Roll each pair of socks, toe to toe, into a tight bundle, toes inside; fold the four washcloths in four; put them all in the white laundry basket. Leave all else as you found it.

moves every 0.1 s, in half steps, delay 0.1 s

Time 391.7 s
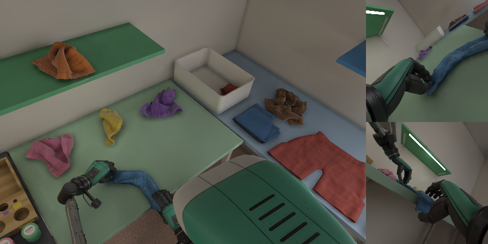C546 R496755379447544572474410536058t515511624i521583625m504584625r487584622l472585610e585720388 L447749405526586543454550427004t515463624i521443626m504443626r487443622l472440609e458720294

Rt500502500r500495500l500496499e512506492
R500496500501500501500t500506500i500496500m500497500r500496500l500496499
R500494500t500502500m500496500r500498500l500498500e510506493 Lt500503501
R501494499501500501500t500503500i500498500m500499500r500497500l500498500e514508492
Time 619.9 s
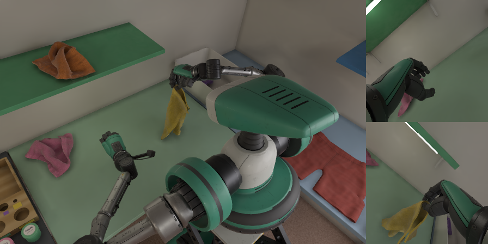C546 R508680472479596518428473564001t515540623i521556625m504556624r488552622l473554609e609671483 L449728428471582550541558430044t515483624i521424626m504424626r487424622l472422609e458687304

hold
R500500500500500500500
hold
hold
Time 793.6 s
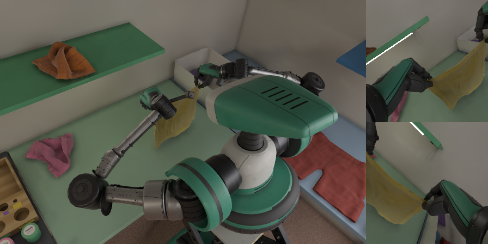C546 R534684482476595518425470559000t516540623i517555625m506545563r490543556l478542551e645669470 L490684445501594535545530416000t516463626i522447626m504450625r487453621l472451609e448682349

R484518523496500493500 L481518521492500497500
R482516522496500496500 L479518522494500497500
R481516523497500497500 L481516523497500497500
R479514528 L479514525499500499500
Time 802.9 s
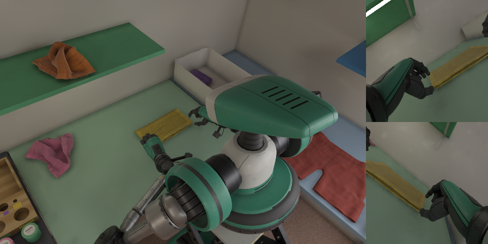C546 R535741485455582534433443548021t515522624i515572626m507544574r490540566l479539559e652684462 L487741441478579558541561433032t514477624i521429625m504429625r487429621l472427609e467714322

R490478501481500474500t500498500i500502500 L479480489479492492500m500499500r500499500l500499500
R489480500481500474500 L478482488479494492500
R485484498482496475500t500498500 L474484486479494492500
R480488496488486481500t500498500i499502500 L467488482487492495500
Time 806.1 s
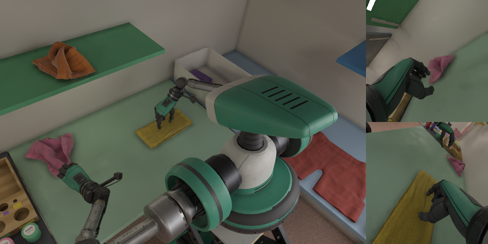C546 R500746479500600500426500433035t515512624i515581626m507544574r490540566l479539559e596695477 L413738396453578541559563449033t514477624i521429625m504428625r487428622l472426609e461667295

L492502497
hold
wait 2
R500502500
hold
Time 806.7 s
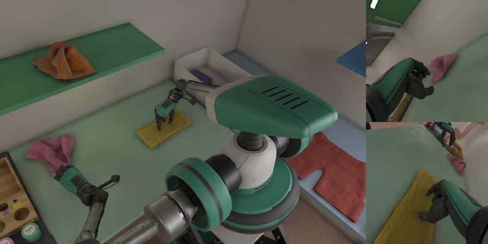C546 R500748479500600500426500433035t515512624i515581626m507544574r490540566l479539559e596696477 L411739395451577542559564451033t514477624i521429625m504428625r487428622l472426609e460669295

hold
R501502499
hold
R500502500t500502500i500498500
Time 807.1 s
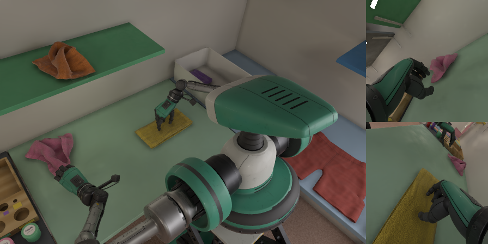C546 R500749479500600500426500433035t515512624i515581626m507544574r490540566l479539559e596696477 L411739395451577542559564451033t514477624i521429625m504428625r487428622l472426609e460669295

R500502500t501507499i501493499m500500499
Rt501515498i501486498m500500497r500500497l500501498
R500502500t501519497i502482497l501500497
R500502500t501512499i501489499m500500497r500500497l501501497
R500502500t500505500i500496500m500500497r500500497l501501498
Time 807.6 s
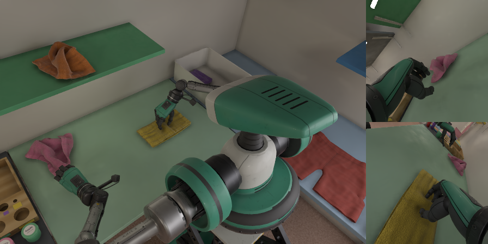C546 R500749479500600500426500433016t516525623i516568624m507544572r490540564l479539557e596696476 L411739395451577542559564451033t514477624i521429625m504428625r487428622l472426609e460669295

R500502500t499500501m500500497r500500497l500500498
Ri499501501m500500497r500500497l500500498
R500504500t499499501m500500497r500501498l500501498
Rm500500499r500502500l500501500
Rm500500501r500501501l500500501
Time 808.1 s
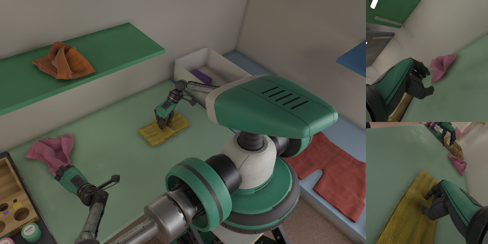C546 R500749479500600500426500433010t516529623i516565625m507544567r490541559l479541554e595697476 L411739395451577542559564451033t514477624i521429625m504428625r487428622l472426609e460669295

R501502501m500500503r500500502l500499502
Rr500500502l500500502
Rt499496501i499504501m500500502r500500502l500500502
Rt499491501i499508501m500500502r500500502l501499503
Rt499488501i499511501r500500502l501499503
Rt500489500i500510500m499500502r500500502
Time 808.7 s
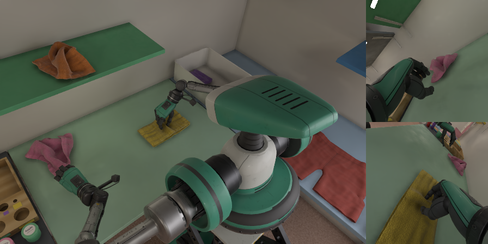C546 R500749479500600500426500433013t515527624i515568625m507544570r490541563l478540557e596697476 L411739395451577542559564451033t514477624i521429625m504428625r487428622l472426609e460669295

Rt500490500i500508500m499500502r500500502
Ri500506500m500500503l500500501
Rt501494500i500504500m500500502r500499501
Rt501500500i500499500
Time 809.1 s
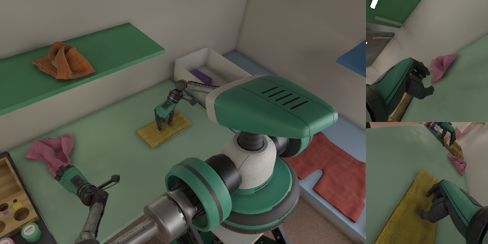C546 R500749479500600500426500433029t515517624i515577625m506543573r490541565l479539559e596697476 L411739395451577542559564451033t514477624i521429625m504428625r487428622l472426609e460669295

Rt501508499i501493499
R500504500t501517498i501485498m500500497r500500498l500500497
Rt501523496i502479496r500500497
Rt501520496i502482496m500500497l501500497
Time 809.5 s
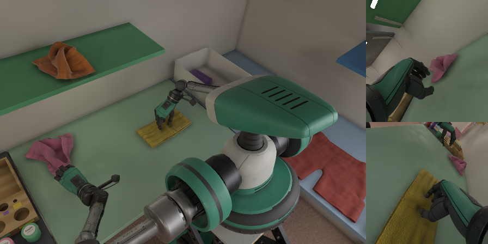C546 R500749479500600500426500433015t516525623i516569624m506543572r491540565l479539558e595697476 L411739395451577542559564451033t514477624i521429625m504428625r487428622l472426609e460669295

Rm500500497r500500497l501501497
Rt500503500i500498500m500500497r500500497
R501502499t500499501i499501501m500500497l500500498
Rt500498502i499502502m500500497r499500497l500500498
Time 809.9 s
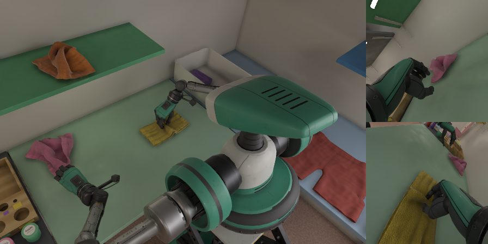C546 R500749479500600500426500433000t516537621i517559623m506544569r491540561l479540555e595697476 L411739395451577542559564451033t514477624i521429625m504428625r487428622l472426609e460669295

Rt500497502i499503502m500500497r499501498
R501504501
Rt499495501i499504501m500500501r500500501l500500501
R501504501t499491501i499507501m500500502r500500504l501499502
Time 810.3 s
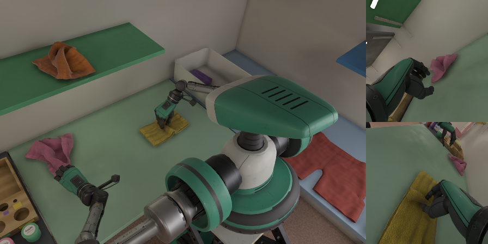C546 R500749479500600500426500433001t516536623i516561624m506544565r490541559l479540553e596697476 L411739395451577542559564451033t514477624i521429625m504428625r487428622l472426609e460669295

Rt499489502i499509501m500500508l500499505
Rt500489502i499508501r500500502
Rt500490502i499507501r500500502l500500503
R501504501t500491501m500500502r500500502
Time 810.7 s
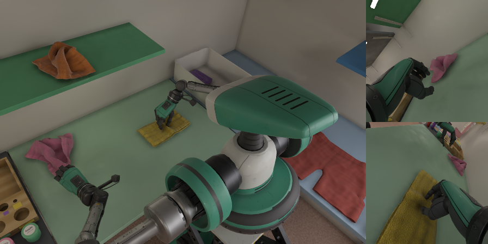C546 R500749479500600500426500433013t515528624i515568625m506543573r490540562l478539558e596697476 L411739395451577542559564451033t514477624i521429625m504428625r487428622l472426609e460669295

R501504501i500504500m500500501r500500502l501500502
Rt500498500i500499500r500500503
Rt501507499i501495499r500500501
R500502500t501514498i501488498m500500498r500500499l500500498
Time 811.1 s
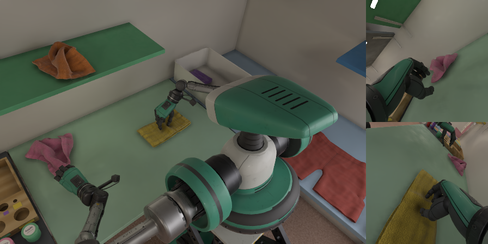C546 R500749479500600500426500433018t515523624i515571625m506543574r490540565l479539560e596697476 L411739395451577542559564451033t514477624i521429625m504428625r487428622l472426609e460669295

Rt502521495i503482495m500500497r500500497
R500504500t502520494i503482495m500500497r500500497l501500497
Rm500500497r500500497l501501497
Rt500509498i500492498m500500497r500500497
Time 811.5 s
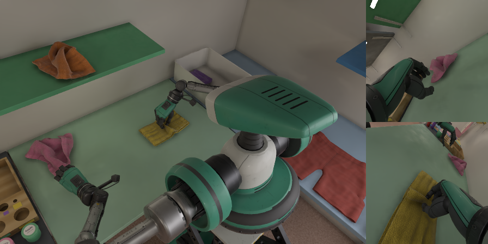C546 R500749479500600500426500433000t516538622i517558623m506543571r490540563l479539557e596697476 L411739395451577542559564451033t514477624i521429625m504428625r487428622l472426609e460669295

Rt500506499i500495499m500500497r500500497l500500498
Rt500503500i500497500m500500497r500500497l500500498
R500504500t500502500i500498500m500500497l500500498
Rt500501500i500499500
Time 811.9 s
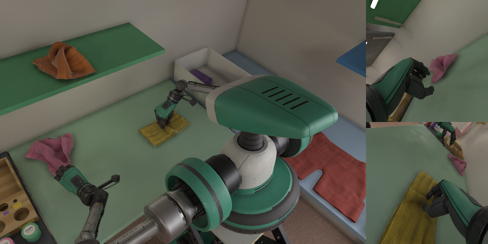C546 R500749479500600500426500433000t516538623i517559624m507543567r490540559l479540554e596697476 L411739395451577542559564451033t514477624i521429625m504428625r487428622l472426609e460669295

Rt500499500i499500500m500500501r500500501l500500501
R501502501t499495501i499502501m500500508r500500508l500499506
Rt499500501r500500507
R501504501t500505499i500497499m500500503r500501503l500500502
Rt501511497i501491497m500500497r500500497l501501497
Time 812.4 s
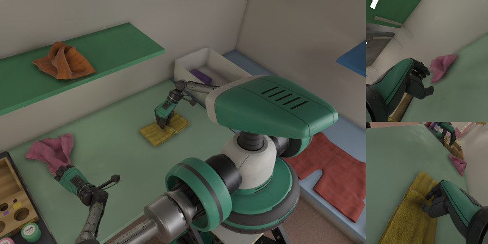C546 R500749479500600500426500433001t515536623i516560625m507543572r490540565l479539558e596697476 L411739395451577542559564451033t514477624i521429625m504428625r487428622l472426609e460669295

Rt501512496i502489496l501501497
R500502500t502517494i503484494m500500497r500500497l501501498
R500502500i503484494m500500497r500500497l500500498
Rt502517494m500500497l500500498
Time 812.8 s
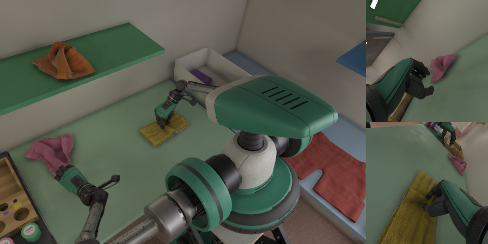C546 R500749479500600500426500433000t515539623i516558624m507543569r491540562l479540556e596697476 L411739395451577542559564451033t514477624i521429625m504428625r487428622l472426609e460669295

Rt502517493i503483493m500500497r500500497l500500498
R500504500m500500497l500501498
Ri502483493m500500497r499501498l500501498
Rt501517493m500501498l500501498
hold
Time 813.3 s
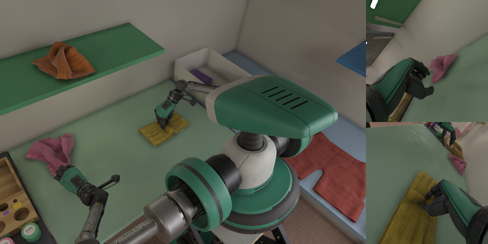C546 R500749479500600500426500433000t516539623i517558624m507543564r490540558l479541552e595697476 L411739395451577542559564451033t514477624i521429625m504428625r487428622l472426609e460669295

Rm500501499r500501499l500501499
R500502500
Rr500501499
Rr500502499
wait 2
R500484500
R500468500
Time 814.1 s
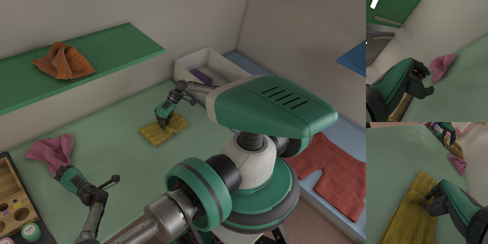C546 R500749479500600500426500433000t515539623i516558624m507545563r490543556l478542551e596697476 L411739395451577542559564451033t514477624i521429625m504428625r487428622l472426609e460669295

R501460501
R500458500
R500456500
R500456500
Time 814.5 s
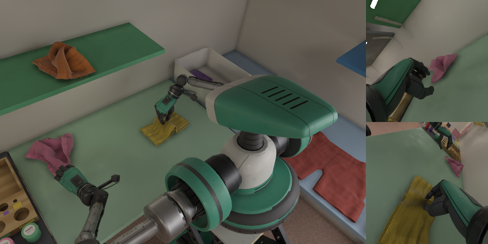C546 R500741479500600500426500433000t515540623i516558624m507545563r490543556l478542551e596694477 L411739395451577542559564451033t514477624i521429625m504428625r487428622l472426609e460669295

R500456500
R500456500
R503458500
R506458503
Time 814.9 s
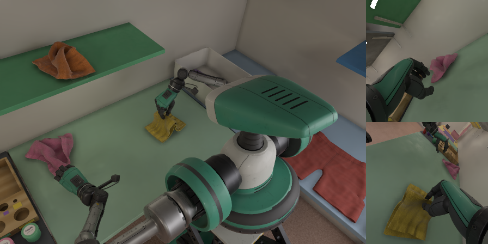C546 R500731479500600500426500433000t515540623i516558624m507545563r490543556l478542551e596691479 L411739395451577542559564451033t514477624i521429625m504428625r487428622l472426609e460669295

R510460507500502500500
R514462509500506500500
R518462511500506500500e521478508
R521460513500506500500
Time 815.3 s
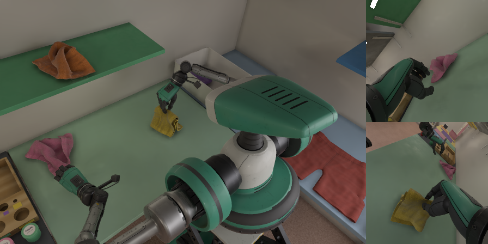C546 R502723481500600500424500435000t515540623i516558624m507545563r490543556l478542551e598688480 L411739395451577542559564451033t514477624i521429625m504428625r487428622l472426609e460669295

R522462515499508499500
R521462513499508499500
R521464513500506500500
R522464515500508500500
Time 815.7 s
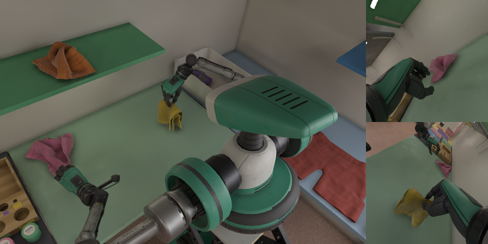C546 R507715484500600500421500439000t515540623i516558624m507545563r490543556l478542551e602684481 L411739395451577542559564451033t514477624i521429625m504428625r487428622l472426609e460669295

R522464518500514500500
R523466519500520500500
R523468519500524500500
R523470519500524500500
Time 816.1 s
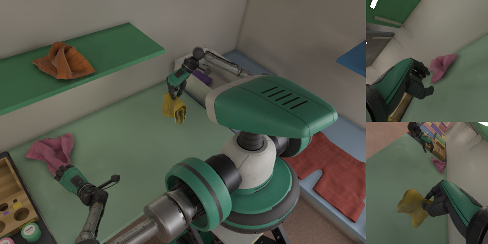C546 R511707488500600500414499449000t515540623i516558624m507545563r490543556l478542551e607682482 L411739395451577542559564451033t514477624i521429625m504428625r487428622l472426609e460669295

R523470519499524501500
R525470521500524503500
R525470521501524501500
R525470521500524500500
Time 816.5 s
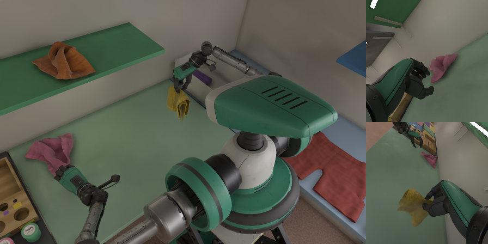C546 R516701492498600500406498465000t514540623i516558624m507545563r490543556l478542551e614679481 L411739395451577542559564451033t514477624i521429625m504428625r487428622l472426609e460669295

R523470519499524501500
R523470519499524501500
R523470519500524500500
R525470521500524500500
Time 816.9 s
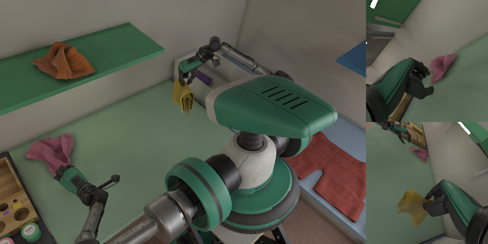C546 R521695497497600500402497483000t513540623i516558624m507545563r490543556l478542551e620676481 L411739395451577542559564451033t514477624i521429625m504428625r487428622l472426609e460669295

R525470521500524500500
R523470519500522503500
R514480512
R506494503500504500500
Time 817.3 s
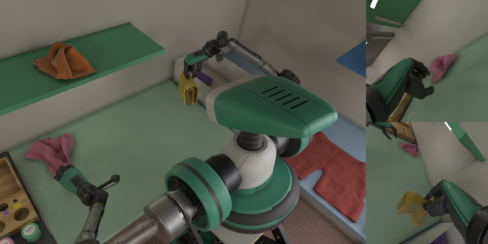C546 R526688501496600500400496499000t513540623i516558624m507545563r490543556l478542551e625674480 L411739395451577542559564451033t514477624i521429625m504428625r487428622l472426609e460669295

R500500500
hold
hold
hold
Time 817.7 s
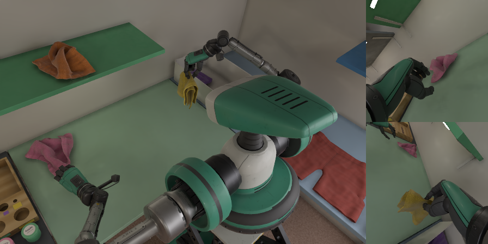C546 R526688501496600500400496500000t513540623i516558624m507545563r490543556l478542551e626673480 L411739395451577542559564451033t514477624i521429625m504428625r487428622l472426609e460669295

hold
hold
hold
hold
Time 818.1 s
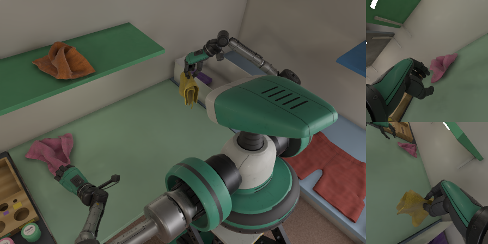C546 R526688501496600500400496500000t513540623i516558624m507545563r490543556l478542551e626673480 L411739395451577542559564451033t514477624i521429625m504428625r487428622l472426609e460669295

hold
hold
hold
hold
